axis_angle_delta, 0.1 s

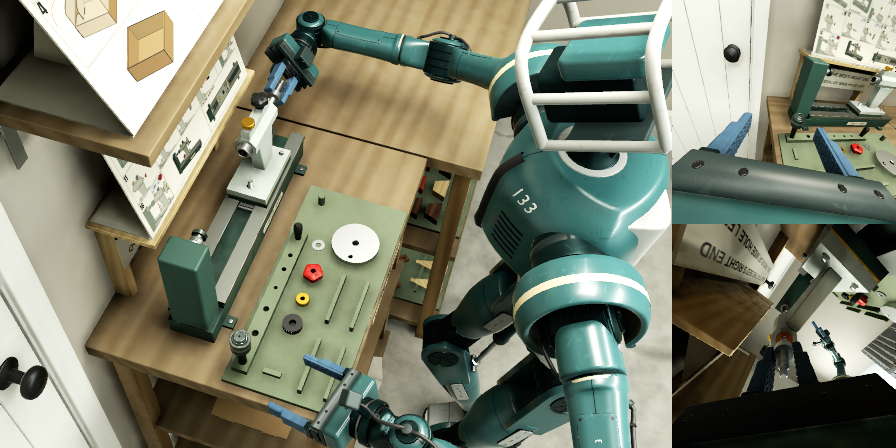R 521 -359 212, 28 96 1, -61 19 -77, 25. L 445 257 196, 83 -49 -26, -51 -86 -1, 86. Base. Camera 406 776 1324, -1 -59 -80, -100 -3 4

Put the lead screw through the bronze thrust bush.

right position: 0.1 0.6 0.0; gripper: 0.0
left position: 0.0 0.0 0.0
base: 0.0 0.0 0.0
